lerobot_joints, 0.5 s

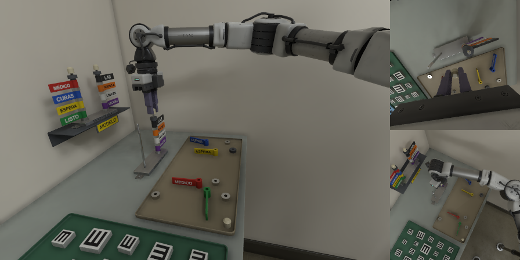R joints 17 102 -93 68 -77 92 23, 837 193 207, -1 1 -100, 48 -88 -1, 17. Torso joints 658. Camera 256 467 381, 73 -57 -38, -63 -78 -5
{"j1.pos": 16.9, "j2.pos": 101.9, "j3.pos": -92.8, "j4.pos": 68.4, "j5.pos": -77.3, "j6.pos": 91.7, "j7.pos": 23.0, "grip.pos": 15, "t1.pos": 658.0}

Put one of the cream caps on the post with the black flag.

{"j1.pos": 12.5, "j2.pos": 100.5, "j3.pos": -94.4, "j4.pos": 54.3, "j5.pos": -78.8, "j6.pos": 92.4, "j7.pos": 15.7, "grip.pos": 0, "t1.pos": 658.1}
